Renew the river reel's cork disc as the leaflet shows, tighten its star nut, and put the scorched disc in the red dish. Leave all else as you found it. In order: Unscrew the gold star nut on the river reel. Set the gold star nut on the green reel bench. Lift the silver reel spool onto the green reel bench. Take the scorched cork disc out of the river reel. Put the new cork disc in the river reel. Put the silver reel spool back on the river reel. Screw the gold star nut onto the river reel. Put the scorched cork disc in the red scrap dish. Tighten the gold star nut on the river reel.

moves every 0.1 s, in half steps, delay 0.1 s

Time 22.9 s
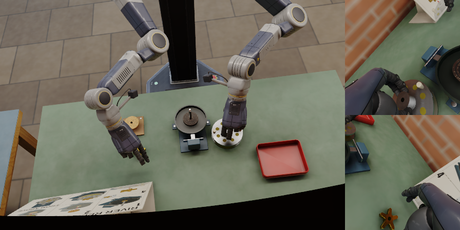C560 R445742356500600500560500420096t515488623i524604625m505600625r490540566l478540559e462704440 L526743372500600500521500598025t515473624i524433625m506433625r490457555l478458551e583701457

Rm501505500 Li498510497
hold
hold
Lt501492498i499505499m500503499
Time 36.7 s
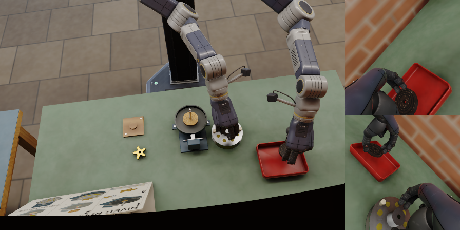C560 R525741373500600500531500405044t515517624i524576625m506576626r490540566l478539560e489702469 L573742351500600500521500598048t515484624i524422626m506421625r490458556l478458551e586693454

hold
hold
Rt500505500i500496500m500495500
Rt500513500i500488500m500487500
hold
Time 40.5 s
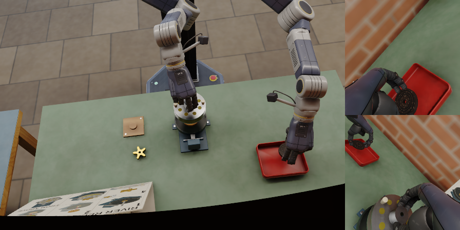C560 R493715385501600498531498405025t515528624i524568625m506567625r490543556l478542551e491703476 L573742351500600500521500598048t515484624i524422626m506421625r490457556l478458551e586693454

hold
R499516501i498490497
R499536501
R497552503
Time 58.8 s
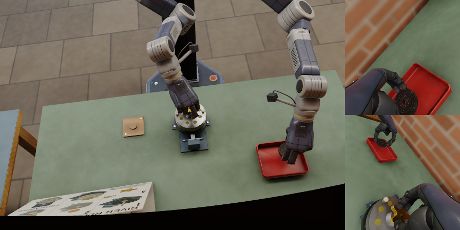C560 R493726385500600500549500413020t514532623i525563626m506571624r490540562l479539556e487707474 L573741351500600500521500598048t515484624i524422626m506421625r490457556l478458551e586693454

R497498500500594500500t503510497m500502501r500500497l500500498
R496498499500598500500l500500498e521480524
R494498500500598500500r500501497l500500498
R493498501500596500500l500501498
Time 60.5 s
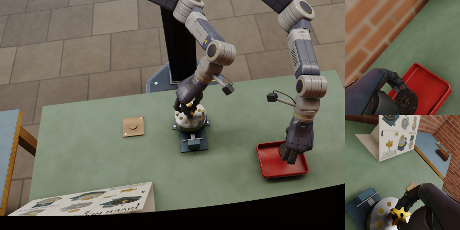C560 R494726385500600499409499459016t508533623i526560626m506567624r490543556l478542551e495692470 L573741351500600500521500598048t515484624i524422626m506421625r490457556l478458551e586693454

R489498506501478499500t501502499i500499499m500500501 L484500487
R487498507501464499500t500499500i500502500m500502501 L479510482
R489498506500466500500t499498500i500503500m500504501 L480530483
R492498506501476501500t498498500i500504500m500505500 L487540490
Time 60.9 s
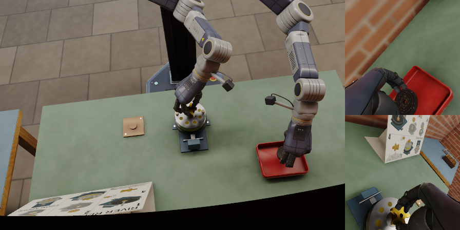C560 R493725385500600499416500446019t511530624i526561626m506567624r490543556l478542551e495695474 L571743348500600500521500598048t515484624i524422626m506421625r490457556l478458551e584693451

R493496504t498495499i500509499m500507500r500499501l500499501 L493536496
R493494504t499485499i500518499m500517500r500499502l501498503 L496522501
R494492506t501480499i497524498m500521500r500498506l500498505 L497508503
Rt503480499i497522498m500512500r500499504
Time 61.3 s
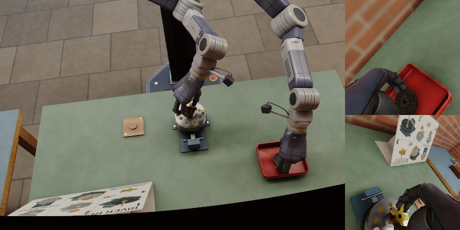C560 R493725385500600499422499438035t511523624i526570625m506576624r490542557l478541552e494697475 L569751346500600500521500598048t515485624i524422626m506421625r490457556l478458551e580695449

R499496504t503493501i497508500m500501501r500499503
R499498501t502501501i500497501m500494501r500500502l501500502
Rt501505501m500494501
Ri500495501r500500502l501500502
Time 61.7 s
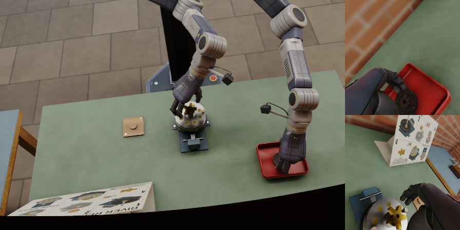C560 R492724385500600500422500438064t514508624i523587625m506586625r490541561l478539556e494697475 L569751346500600500521500598048t515485624i524422626m506421625r490457556l478458551e580696449

Ri500498500r500500502l500500502
Rr500500502 Lt501487498i499505499m500507498
Rr500500502l500500502 Lt500497500i500501500m500502500
Rr500500502 Lt500501500i500499500m500499500
Lt500502500i500498500m500498500
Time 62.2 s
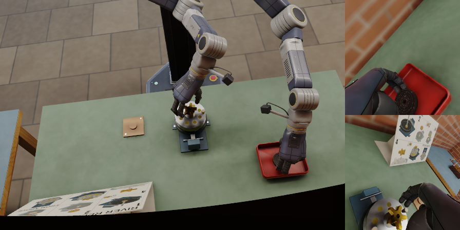C560 R493724385500600500422500438057t515511624i524582625m506583626r490541564l478539559e494697475 L569751346500600500521500598049t516485625i524422625m506421625r490457556l478458551e580696449

Lt500503500i500496500m500496500
Lt500505500i500494500m500494500r500500501l500500501
Li500496500m500494500r500503503l500501504
Lt500503500m500494500r500502506l500501503
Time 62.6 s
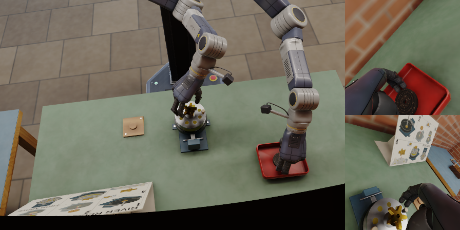C560 R493724385500600500422500438057t515511624i524583625m506583626r490541566l479539560e494697475 L569751346500600500521500598056t515489625i524418626m506418625r490457556l478458551e580696449

R499494501t500494500i500506500m500506500 L499494501r500501504l501502505
R499480501t500488500i500512500m500512500 L499476501t500499500r500500503l500500503
R494460503e510478496 L499454504t500504500i500495500m500493500r500500502l500500503
R483440508e513472496 L499432507m500497500r500500502l500500502
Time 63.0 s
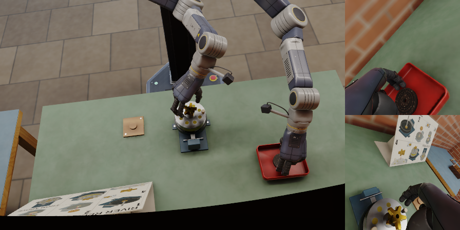C560 R493722385500600500422500438067t515506625i524588625m506588626r490541566l479539560e495696475 L569749346500600500521500598062t515491625i524416626m506412625r490459561l478460556e580695449

R473432513500494500500e510476499 L499418516m500499500r500500502
R466448511500480500500 L496410533m500502500r500500502
R462468513500470500500 L494414551m500502500r500500502l501500501e542476531
R456480515500464500500 L496424564r500500502
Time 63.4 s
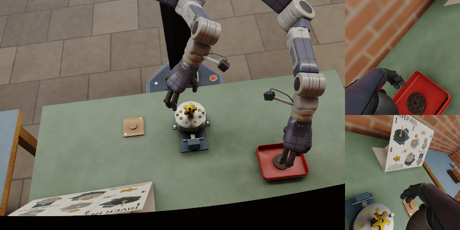C560 R488710386500600500426500432080t515499624i524594625m506594626r490541566l479539560e497692476 L569733349500600499521500598070t515495625i524411626m506409625r490459564l478460558e586690452

R450484518500464500500 L496440566
R448490518500466500500 L496456552l500501501
R452492517500470500500 L496472533
R462494513500476500500e499502504 L496488516
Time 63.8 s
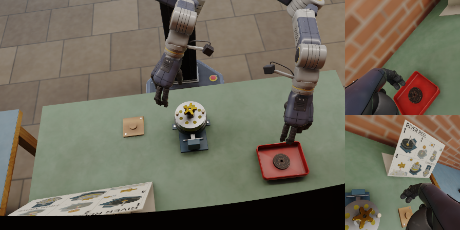C560 R478706390500600500447500415080t515499624i524594625m506594626r490541566l479539560e496696479 L569719362501600499521501598070t515495625i524411626m506410625r490459566l479460559e594688460

R475496508500484500500e501498504
R487496504
hold
hold
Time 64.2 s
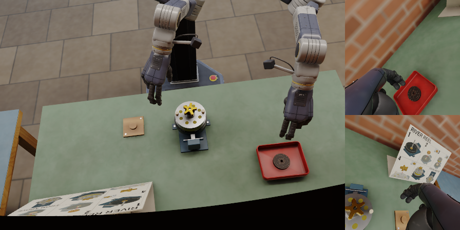C560 R473706391500600500458500409080t515499624i524594625m506594626r490541566l479539560e496696480 L568718364500600500521500598070t515495625i524411626m506410625r490459566l478461560e595687461

hold
hold
hold
hold
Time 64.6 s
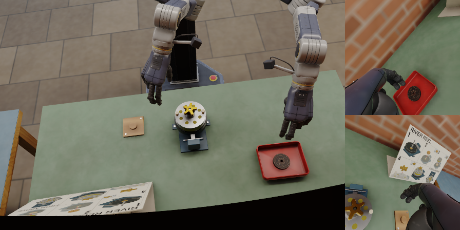C560 R473705391500600500457500409080t515499624i524594625m506594626r490541566l479539560e496696480 L568718364500600500521500598070t515495625i524411626m506410625r490459566l478461560e595687461

hold
hold
R497500503
